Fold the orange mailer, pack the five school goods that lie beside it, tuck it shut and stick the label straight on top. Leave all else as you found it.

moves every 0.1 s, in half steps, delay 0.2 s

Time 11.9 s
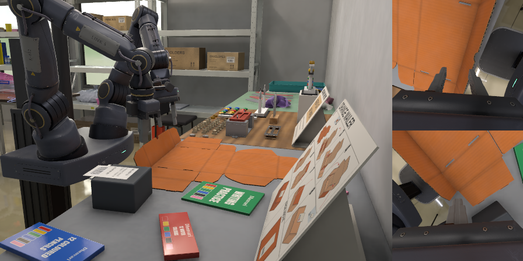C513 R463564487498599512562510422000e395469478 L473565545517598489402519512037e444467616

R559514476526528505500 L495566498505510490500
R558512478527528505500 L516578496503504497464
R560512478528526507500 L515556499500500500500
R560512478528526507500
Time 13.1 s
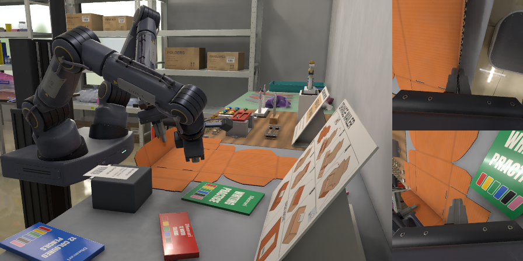C513 R501573470509575566508565425000e428500459 L470581545528596492408529525002e448469605

R563510474526528505500
R563514479526526505500
R551540500520518503500
R538560522513512501500
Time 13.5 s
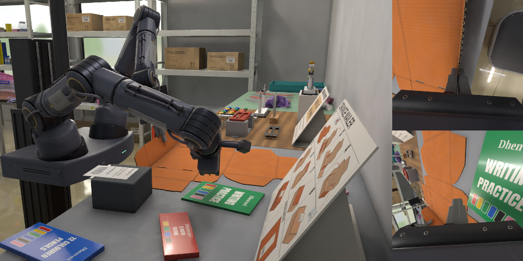C513 R515575464520561577491579440000e437518455 L470581545528596492408529525002e448469605

R521546522
R506516511500504500500
hold
R498496501
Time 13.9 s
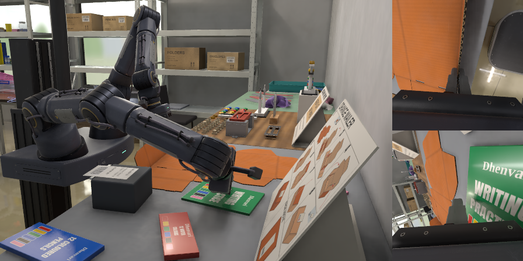C513 R524585466526553581484585450000e442533456 L470581545528596492408529525002e448469605

hold
hold
hold
hold
